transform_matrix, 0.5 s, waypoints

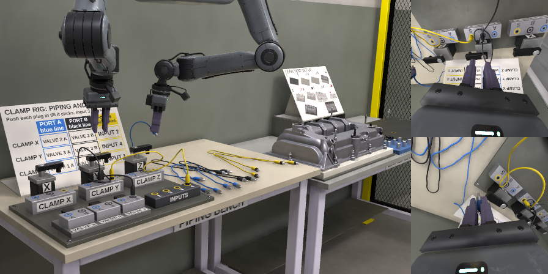R 229 -81 181, 9 13 -99, -73 68 2, 12. L 183 174 226, 21 -7 -97, 31 95 0, 20. Base. Camera -1073 972 537, 69 -69 -22, -70 -71 2
right matrix: -0.677 -0.730 0.091 0.229 -0.719 0.683 0.126 -0.081 -0.154 0.020 -0.988 0.181; gripper: 0.012
left matrix: -0.926 0.310 0.214 0.183 0.303 0.951 -0.065 0.174 -0.224 0.004 -0.975 0.226; gripper: 0.020
base: 0.000 0.000 0.000

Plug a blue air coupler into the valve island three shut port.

right matrix: -0.624 -0.767 0.153 0.243 -0.743 0.642 0.187 -0.068 -0.241 0.003 -0.970 0.194; gripper: 0.000
